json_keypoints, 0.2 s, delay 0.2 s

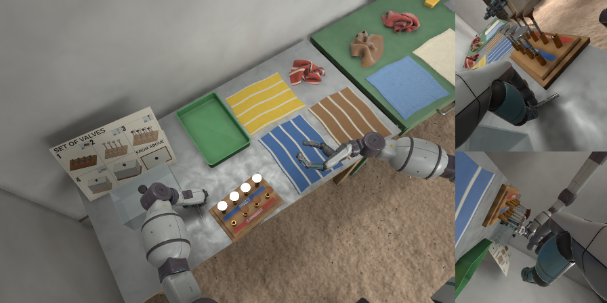R 798 -222 174, 88 47 -1, -47 88 0, 41, tips 21 27 153, 30 88 155, 6 89 154. L 917 236 32, 6 -2 -100, 26 97 -1, 3, tips 21 -45 153, 29 -68 155, 6 -69 155. Base. Camera 526 261 1268, 37 -20 -91, -58 -81 -6
{"right": {"points": [691.7, -278.0, 174.5, 812.0, -248.6, 173.6, 783.3, -194.7, 173.9], "thumb": [21.2, 26.9, 153.0], "index": [30.2, 88.0, 155.0], "middle": [5.6, 88.7, 154.2]}, "left": {"points": [909.6, 239.4, 152.0, 920.0, 247.5, 32.2, 914.1, 225.4, 32.4], "thumb": [20.8, -45.5, 153.5], "index": [29.2, -68.3, 155.0], "middle": [5.9, -69.2, 154.8]}, "base": [0.0, 0.0, 0.000]}

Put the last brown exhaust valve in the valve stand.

{"right": {"points": [691.6, -277.9, 174.6, 812.0, -248.7, 173.7, 783.1, -194.5, 173.9], "thumb": [21.1, 27.0, 153.0]}, "left": {"points": [895.1, 247.7, 179.8, 913.0, 251.4, 60.8, 907.6, 232.2, 61.1], "thumb": [22.8, -58.9, 149.2], "index": [29.0, -60.2, 152.2], "middle": [6.1, -64.9, 153.0]}}
